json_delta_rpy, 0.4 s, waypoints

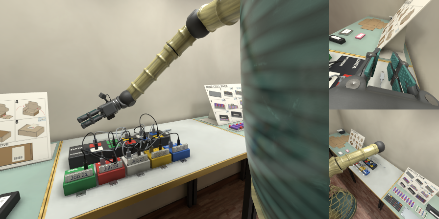R 882 -95 910, 28 88 -38, 93 -34 -11, 30. Base. Camera 153 178 1096, 65 -74 -20, -75 -66 -2

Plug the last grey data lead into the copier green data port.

{"arm": {"position": {"x": 7.4, "y": -5.2, "z": -84.2}, "rotation": {"roll": 2.8, "pitch": -7.5, "yaw": 2.1}}}
